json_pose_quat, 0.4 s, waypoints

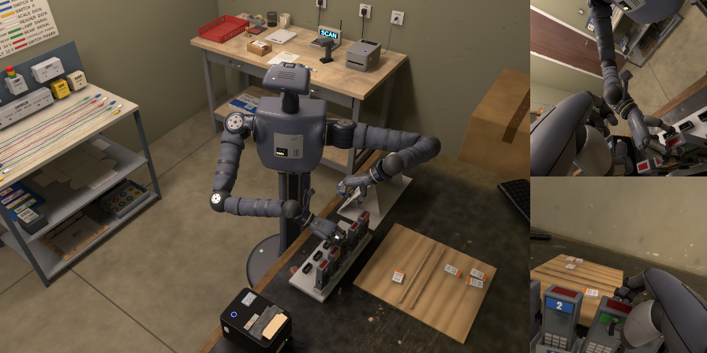R 418 241 1027, -14 55 -82, 53 74 40, 22, tips 13 27 124, 23 64 125, 6 65 124, -10 43 56, -22 42 51. L 403 258 1209, 33 -22 -92, 33 94 -10, 14, tips 17 -26 106, 17 -68 108, 7 -44 74, -10 -40 66, -22 -39 59. Base. Camera 1592 205 2362, -74 -16 -66, -17 98 -4
{"right": {"position": [0.418, 0.241, 1.027], "rotation": [0.147, -0.249, -0.922, -0.257], "gripper": 0.022, "thumb": [0.013, 0.027, 0.124], "index": [0.023, 0.064, 0.125], "middle": [0.006, 0.065, 0.124], "ring": [-0.010, 0.043, 0.056], "little": [-0.022, 0.042, 0.051]}, "left": {"position": [0.403, 0.258, 1.209], "rotation": [0.184, 0.153, 0.968, -0.083], "gripper": 0.014, "thumb": [0.017, -0.026, 0.106], "index": [0.017, -0.068, 0.108], "middle": [0.007, -0.044, 0.074], "ring": [-0.010, -0.040, 0.066], "little": [-0.022, -0.039, 0.059]}, "base": [0.000, 0.000, 0.000]}

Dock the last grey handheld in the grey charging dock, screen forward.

{"right": {"position": [0.418, 0.260, 1.020], "rotation": [0.130, -0.257, -0.937, -0.200], "gripper": 0.007, "thumb": [0.020, 0.066, 0.107], "index": [0.021, 0.045, 0.118], "middle": [0.005, 0.050, 0.118], "ring": [-0.011, 0.042, 0.056]}, "left": {"gripper": 0.015, "little": [-0.021, -0.039, 0.059]}}
